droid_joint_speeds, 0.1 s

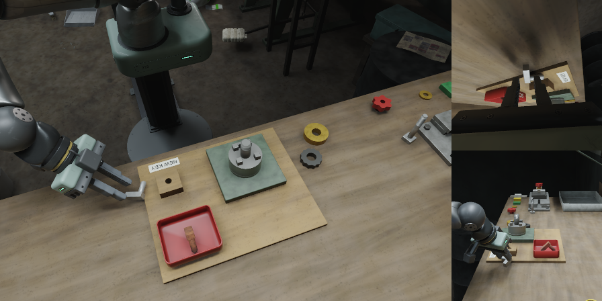R joints 71 74 80 90 -38 55 -62, 615 -145 41, 30 58 -76, -89 45 -1, 24. Torso joints 451. Camera 995 -40 622, -56 18 -81, 33 94 -2

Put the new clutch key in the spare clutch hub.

[0.00, 0.05, -0.06, 0.04, -0.04, -0.08, -0.02, 0.78, 0.000]
